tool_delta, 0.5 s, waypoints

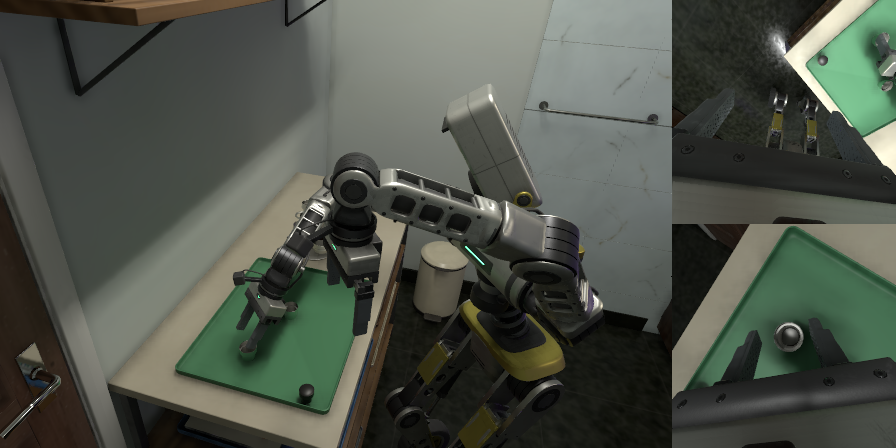R -176 786 777, -45 86 -26, -50 0 87, 57. L 37 467 540, 0 100 0, -33 0 95, 110. Base. Camera 869, 2 52 86, 100 -5 0

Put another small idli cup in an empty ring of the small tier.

R478501533500500501500 L500500500
